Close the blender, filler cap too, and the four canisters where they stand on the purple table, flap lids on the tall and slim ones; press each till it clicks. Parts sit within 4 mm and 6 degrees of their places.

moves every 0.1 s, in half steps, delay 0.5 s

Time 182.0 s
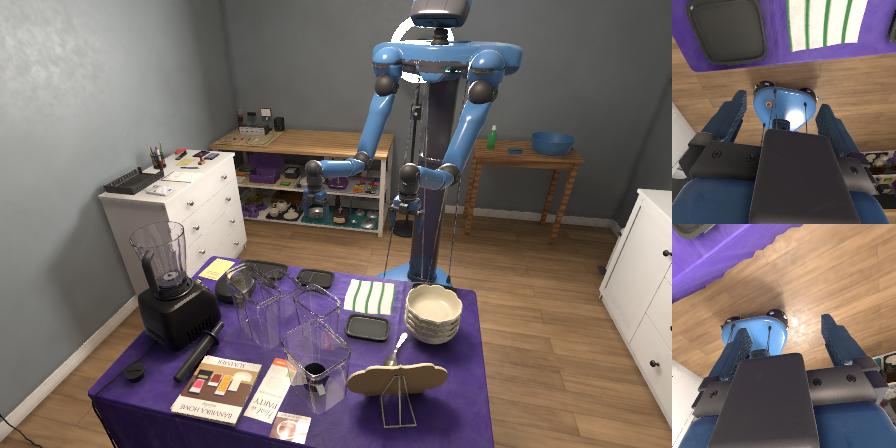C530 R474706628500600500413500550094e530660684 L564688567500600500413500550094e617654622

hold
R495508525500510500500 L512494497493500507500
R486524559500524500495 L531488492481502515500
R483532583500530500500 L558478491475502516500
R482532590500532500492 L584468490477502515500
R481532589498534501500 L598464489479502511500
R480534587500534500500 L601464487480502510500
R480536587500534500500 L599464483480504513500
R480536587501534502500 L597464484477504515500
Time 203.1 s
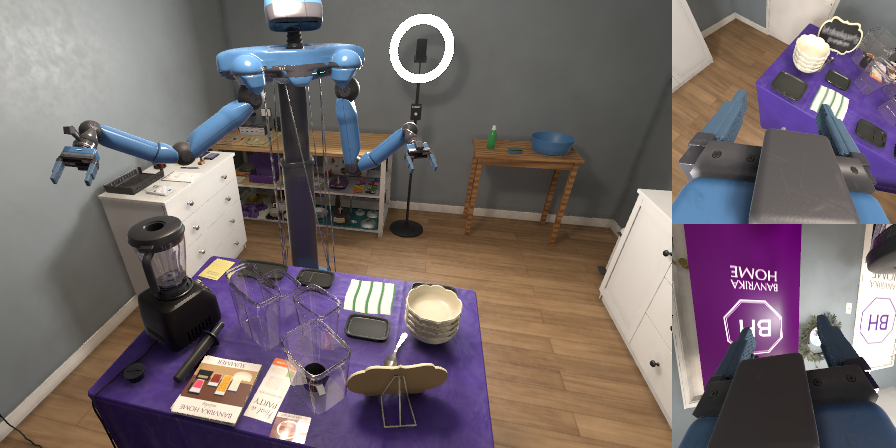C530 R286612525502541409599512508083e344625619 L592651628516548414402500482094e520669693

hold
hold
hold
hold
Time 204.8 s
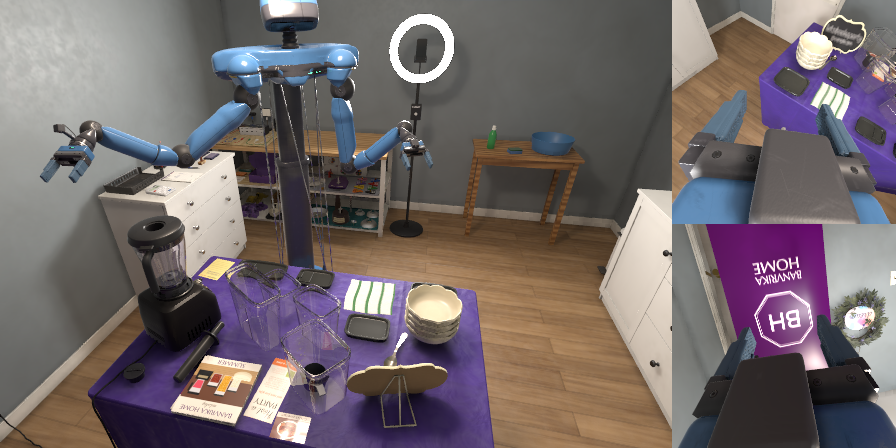C530 R282610520495538408600500495083e340627617 L587651641521548415403500476094e510669701

B472468537
B471466539
B470465540
R500500500 B469464541
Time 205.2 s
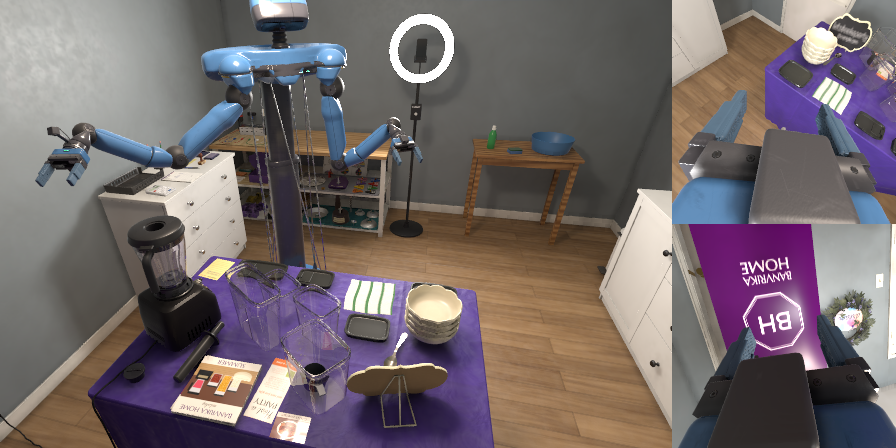C530 R286610512503538408600500503083e334627613 L579651657528548417405500468094e496669713

B469464542
B469463543
B468463543
B468463543
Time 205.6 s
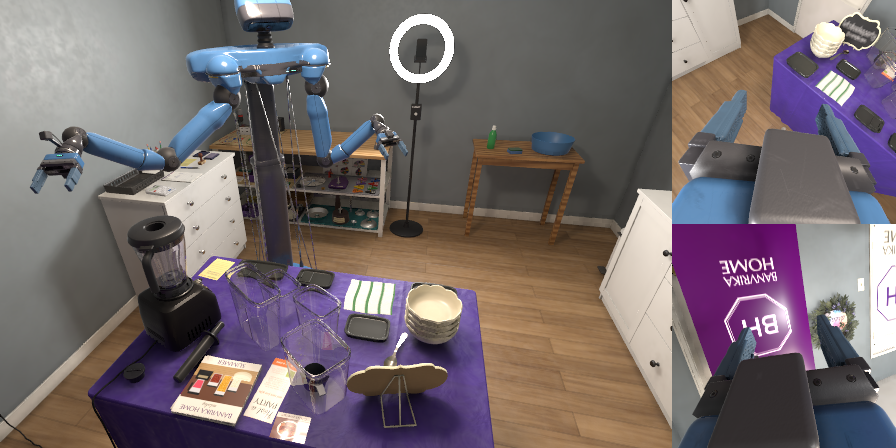C530 R291610499515538409599500516083e327627606 L563651682539548421410500456094e476669725

B469464542
B470465541
B470466540
B471467539
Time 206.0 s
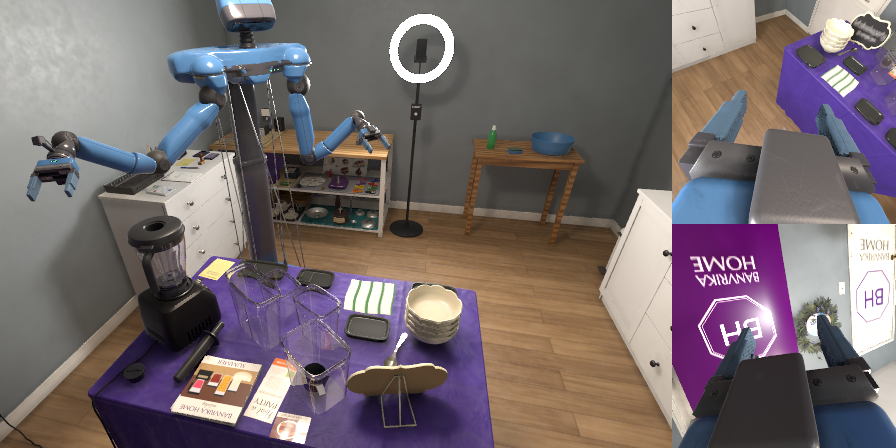C530 R298610489525538411596500527083e321627599 L547651701547548426416500446094e452669735

B472468537
B474470535
B476472532
B478475530
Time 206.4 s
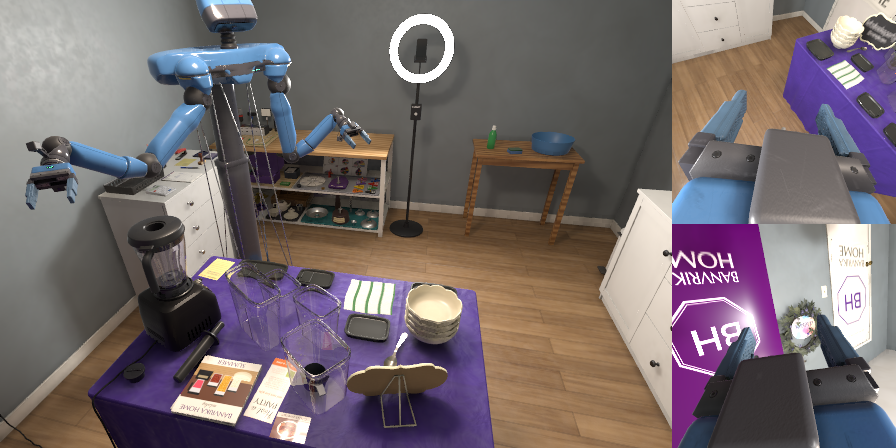C530 R307610477538538416591500541083e315627590 L524651723558548434424500434094e428669743

B479477527
B482480524
B484482521
B487485518
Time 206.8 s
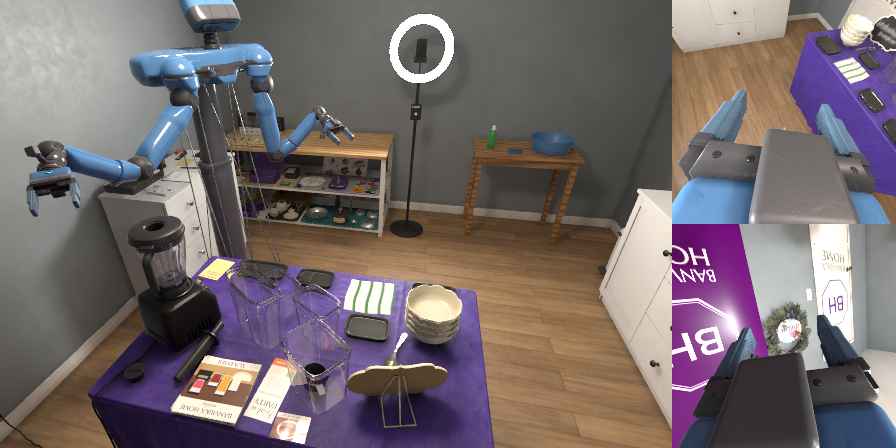C530 R315610470546538420587500550083e311627582 L506651736564548440431500427094e407669746

B489488514
B492492510
B495495507
B498498503
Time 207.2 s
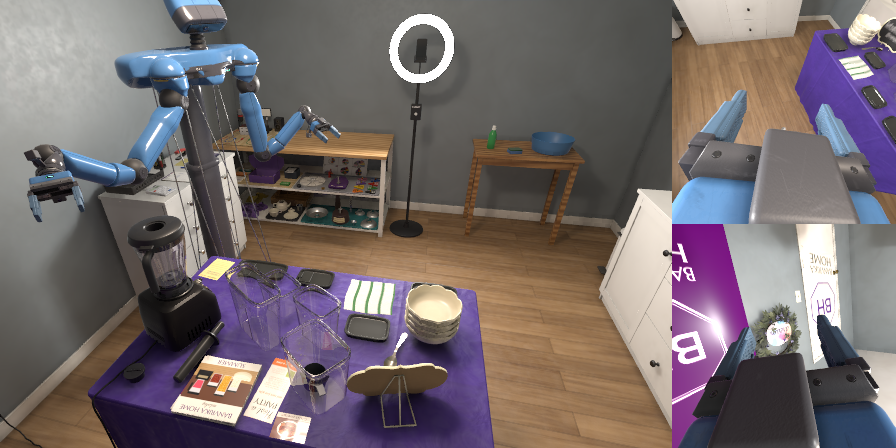C530 R322610464553538424582500557083e309627577 L489651746569548446438500422094e392669747

hold
hold
hold
hold
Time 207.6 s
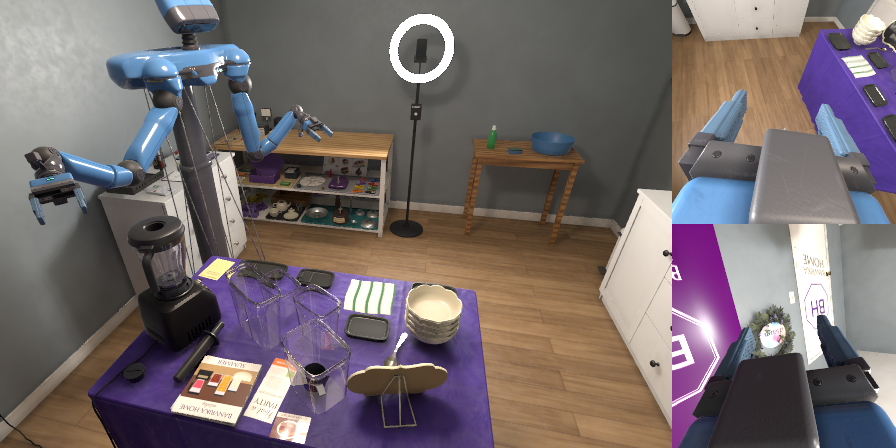C530 R325610462555538426580500560083e308627574 L483651749571548448440500420094e386669748

hold
hold
R500504500 L500506500
R501512502e500512500 L501514502e500512500
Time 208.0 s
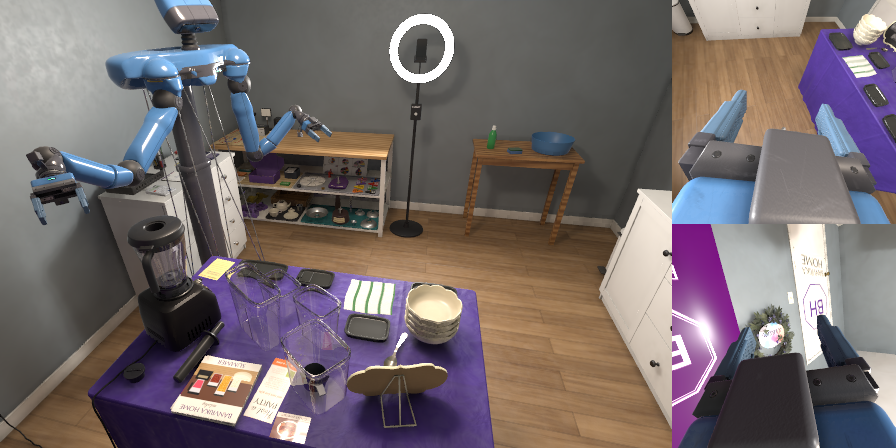C530 R326610463555538426580500560083e308627574 L483651750571548448441500420094e386669748

R501520502e500522500 L501520502e503524501
R500526500e499528498 L500524500e503530501
R500530500e500532500 L499530498e501534502
R500538500e500538500 L500538500e500538500
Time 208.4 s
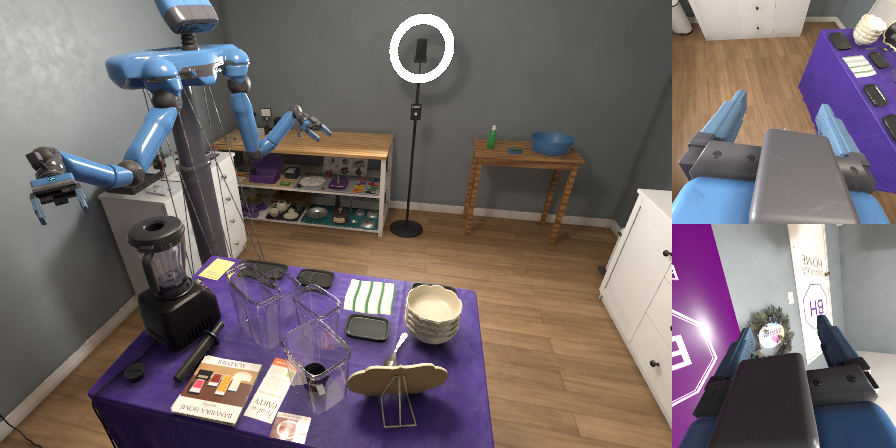C530 R325610462555538426580500560083e308627574 L483651750571548448441500420094e385669748

R500544500e501542502 L500544500e497540499
R500550500e501544502 L500550500e493540497
R500546500e501544502 L500548500e496540498
R500542500e500542500 L500544500e499542498
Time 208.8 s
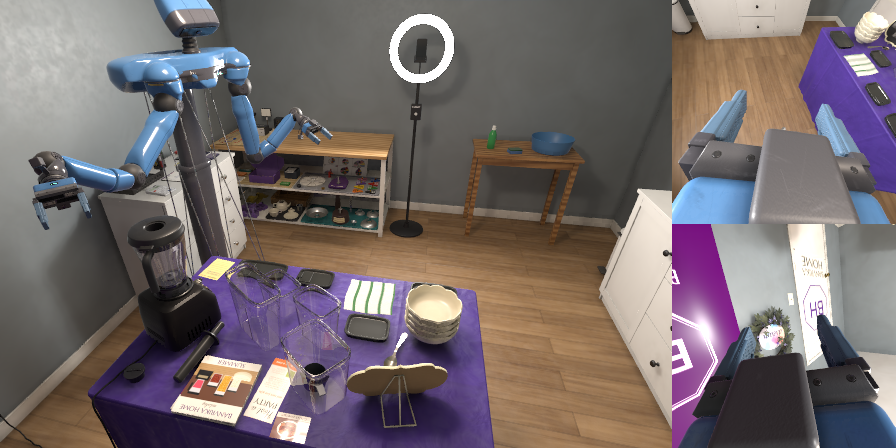C530 R326615463555538426580500560083e308633574 L483656750571548448441500420094e385676748

R500538500e500540500 L500540500e500542500
R500540500e500540500 L498540501e500540500
R500540500e500540500 L498540501e500540500
R498540501e500542500 L500540500e500540500
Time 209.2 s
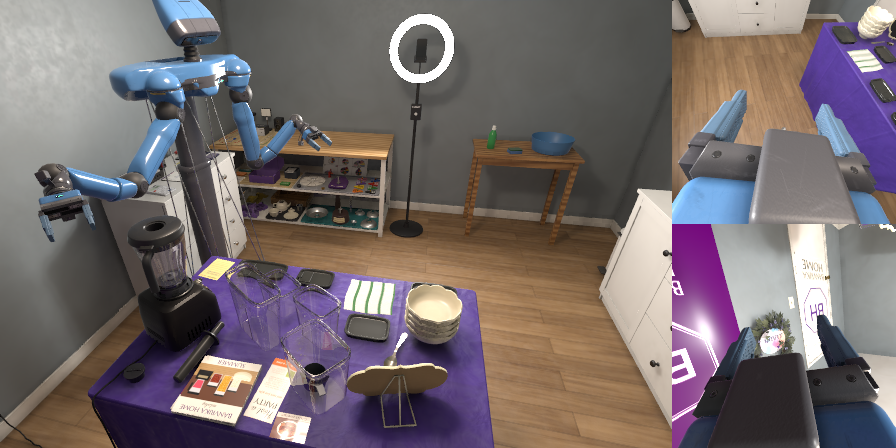C530 R326627462555538426580500560083e308642575 L483668750571548448441500420094e385685747

R498538501e500540500 L500538500e501540502
R500540500e500540500 L500540500e500540500
R500538500e500540500 L500540500e500540500
R500538500e500540500 L500538500e501540502
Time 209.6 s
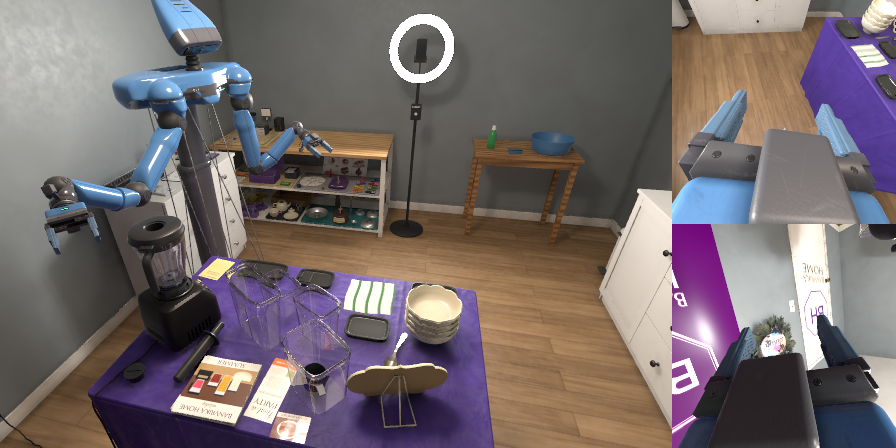C530 R326635462555538426580500560083e309652575 L483676750571548448441500420094e384694747

R500540500e500540500 L500540500e500540500
R500540500e500542500 L500540500e500540500
R500538500e500540500 L500538500e501540502
R500538500e500540500 L500538500e501540502
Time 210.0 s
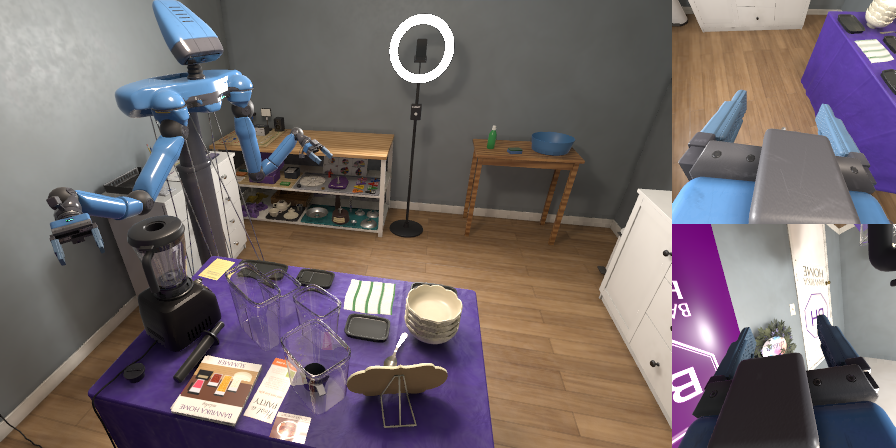C530 R326645462555538426580500560083e308661575 L483686750571548448441500420094e384703747

R500540500e500542500 L500542500e500540500
R501540502e500542500 L498540501e500542500
R501542502e500542500 L498542501e500542500
R500540500e500542500 L501540502e500540500
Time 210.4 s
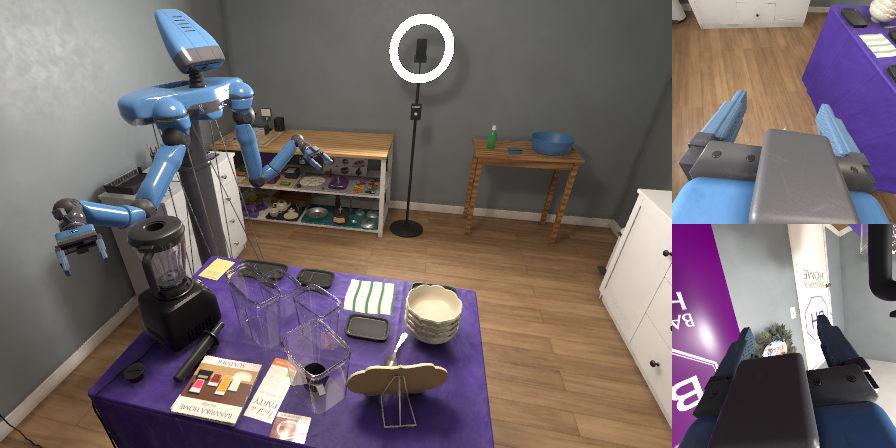C530 R326653462555538426580500560083e308669575 L483694750571548448441500420094e385712747

R498538501e500540500 L501538502e501540502
R498540501e500540500 L500540500e500540500
R500542500e500542500 L500542500e499540498
R500538500e500540500 L500538500e500540500
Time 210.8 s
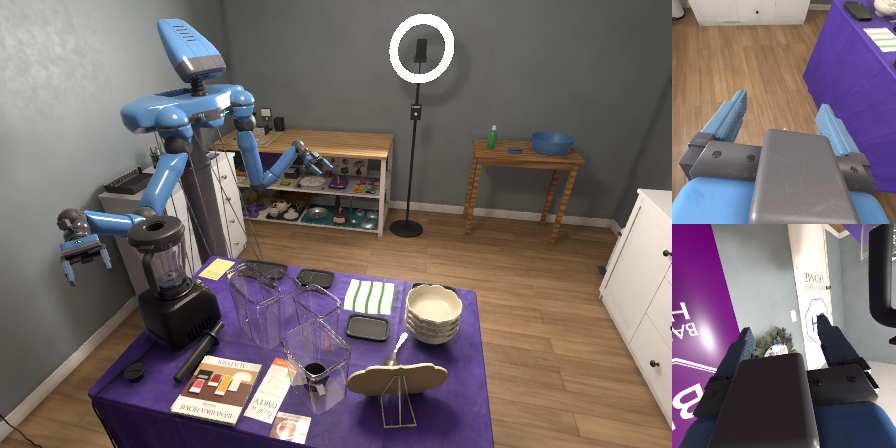C530 R326663462555538426580500560083e309679575 L483704750571548448441500420094e384721747

R500538500e500538500 L500538500e500540500
R500538500e500540500 L500540500e500540500
R500538500e500540500 L500540500e500540500
R500540500e500540500 L500540500e500540500
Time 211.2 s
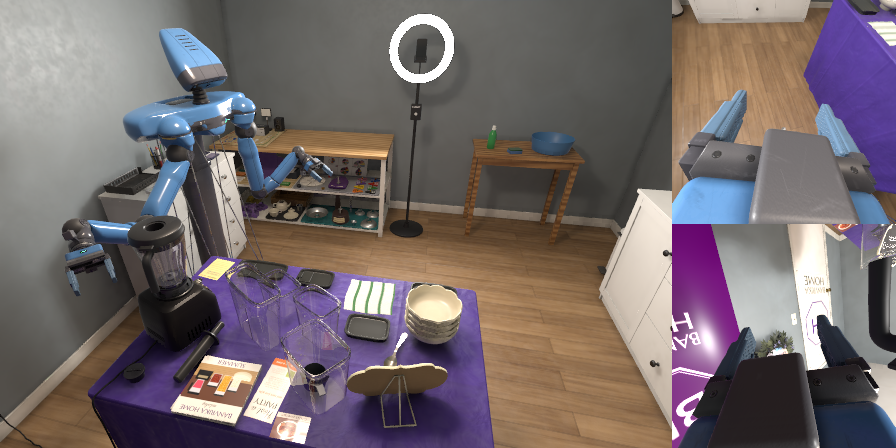C530 R326671463555538426580500560083e308688575 L483712750571548448441500420094e384730747

R500540500e500540500 L500540500e500540500
R500540500e500540500 L500538500e500540500
R500538500e500540500 L500538500e500540500
R500538500e500540500 L500540500e500540500
